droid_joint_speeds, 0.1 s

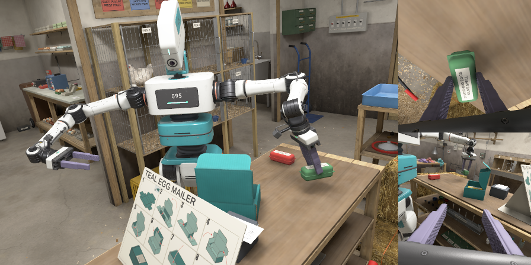R joints 63 75 -81 68 -12 94 -109, 420 -337 182, 0 98 -18, 100 0 0, 72. L joints 116 75 -120 92 -101 95 -57, 411 565 132, -10 33 -94, -95 -32 -2, 47. Torso joints 402. Base. Camera 1435 332 671, -92 -18 -34, -15 98 -10

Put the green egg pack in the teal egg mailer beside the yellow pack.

[0.00, 0.01, 0.00, 0.01, 0.00, 0.00, 0.00, 0.44, 0.10, 0.38, 0.15, 1.09, -0.28, -0.03, -0.73, 0.65, 0.000, 0.000, 0.000, 0.00]
